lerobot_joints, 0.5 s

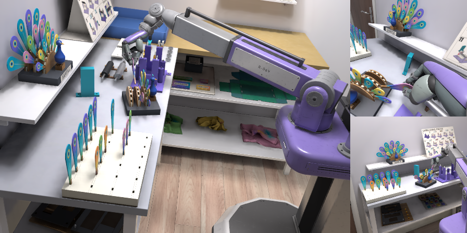R joints 27 99 224 43 -86 -37, 745 -190 97, -12 40 -91, 94 34 2, 0, tips 15 41 121, 24 53 121, 7 53 122, -8 29 64, -17 31 56. Torso joints 493. Base. Camera 535 1206 698, 1 -86 -51, -99 -7 11
{"j1.pos": 27.3, "j2.pos": 98.7, "j3.pos": 223.9, "j4.pos": 42.9, "j5.pos": -85.9, "j6.pos": -37.0, "grip.pos": 0, "thumb_x.pos": 15.0, "thumb_y.pos": 41.1, "thumb_z.pos": 121.3, "index_x.pos": 23.8, "index_y.pos": 53.2, "index_z.pos": 120.7, "middle_x.pos": 6.8, "middle_y.pos": 53.5, "middle_z.pos": 122.4, "ring_x.pos": -8.2, "ring_y.pos": 28.5, "ring_z.pos": 64.5, "little_x.pos": -16.9, "little_y.pos": 31.1, "little_z.pos": 56.2, "t1.pos": 493.4, "forward.pos": 0.0, "left.pos": 0.0, "turn_left.pos": 0.0}

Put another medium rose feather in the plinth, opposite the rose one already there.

{"j1.pos": 27.1, "j2.pos": 98.2, "j3.pos": 218.8, "j4.pos": 42.8, "j5.pos": -85.4, "j6.pos": -37.2, "grip.pos": 0, "thumb_x.pos": 17.0, "thumb_y.pos": 53.8, "thumb_z.pos": 116.3, "index_x.pos": 22.4, "index_y.pos": 47.5, "index_z.pos": 118.8, "middle_x.pos": 5.5, "middle_y.pos": 47.5, "middle_z.pos": 119.5, "ring_x.pos": -8.4, "ring_y.pos": 28.6, "ring_z.pos": 62.6, "little_x.pos": -16.3, "little_y.pos": 31.2, "little_z.pos": 57.1, "t1.pos": 493.4, "forward.pos": 0.1, "left.pos": -0.1, "turn_left.pos": 0.0}
